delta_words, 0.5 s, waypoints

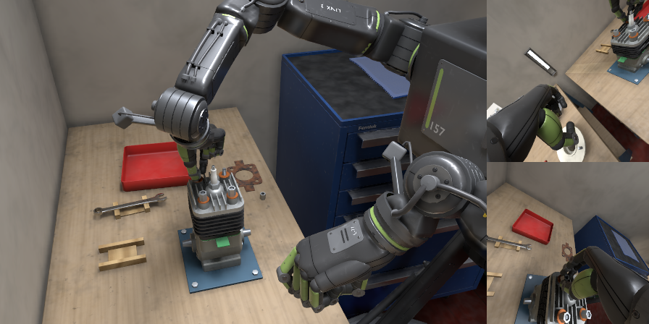R -93 500 683, 1 100 5, 13 -5 99, 7, tips 15 35 124, 24 56 126, 5 57 125, -10 43 56, -22 41 51. L 100 473 368, 0 100 0, 100 0 -1, 18, tips 17 -23 106, 17 -70 108, 6 -44 74, -10 -40 66, -21 -39 60. Base. Camera 706, 0 57 82, 100 0 0

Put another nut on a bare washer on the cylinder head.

R right 0 tipnear 4 ccw 33 tipright 1 open 7t501497500i500506499m500504500r500499502l500500502 L right 0 open 1t500501500i500500500m500500500l500500500 B500500500
